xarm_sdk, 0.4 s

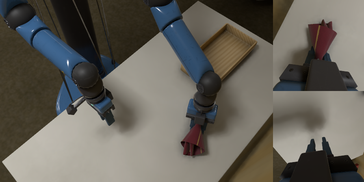R 505 -8 87, 24 10 -97, 88 40 26, 26. L 637 289 34, 26 -11 -96, -63 -77 -8, 27. Base. Camera 892 -21 924, -47 15 -87, 35 94 -2
right.set_servo_cartesian([505.1, -7.9, 86.9, 164.9, 0.2, 114.3])
right.set_gripper_position(235)
left.set_servo_cartesian([637.0, 289.3, 33.7, -175.1, -15.5, -40.4])
left.set_gripper_position(242)
base.move(0.0, 0.0, 0.0)

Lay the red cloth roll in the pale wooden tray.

right.set_servo_cartesian([504.6, -7.8, 87.4, 164.9, 0.2, 114.3])
left.set_servo_cartesian([616.4, 313.4, 97.9, -175.0, -15.9, -41.0])
left.set_gripper_position(151)
base.move(-0.1, 0.0, 0.0)
